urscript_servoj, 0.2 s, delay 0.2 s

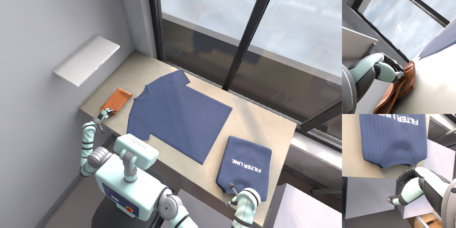R joints -57 80 94 115 158 -141 104, 272 -502 131, -50 34 -80, 55 -59 -59, 43, tips 13 12 104, 18 67 105, 3 67 105. L joints -8 24 53 135 89 -53 -8, 419 458 36, 72 -2 -69, -69 2 -72, 0, tips 14 -41 102, 18 -45 105, 4 -40 103. Torso joints 89. Base. Camera 140 -255 1151, 38 25 -89, 50 -87 -3
servoj([-0.9976, 1.3946, 1.6380, 2.0028, 2.7507, -2.4582, 1.8083]) # right
rq_move(120) # right
set_thumb([0.013, 0.012, 0.104]) # right
set_index([0.018, 0.067, 0.105]) # right
set_middle([0.003, 0.067, 0.105]) # right
servoj([-0.1356, 0.4222, 0.9239, 2.3600, 1.5496, -0.9286, -0.1392]) # left
rq_move(255) # left
set_thumb([0.014, -0.041, 0.102]) # left
set_index([0.018, -0.045, 0.105]) # left
set_middle([0.004, -0.040, 0.103]) # left
set_torso([0.089])
set_base([0.000, 0.000, 0.0000])

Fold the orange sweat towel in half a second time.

servoj([-0.9983, 1.3948, 1.6394, 2.0026, 2.7516, -2.4587, 1.8087]) # right
rq_move(122) # right
servoj([-0.1244, 0.3948, 0.9183, 2.3517, 1.5648, -0.9094, -0.1902]) # left
set_thumb([0.013, -0.037, 0.102]) # left
set_index([0.018, -0.044, 0.103]) # left
set_middle([0.004, -0.047, 0.104]) # left
set_base([0.000, 0.000, 0.0004])
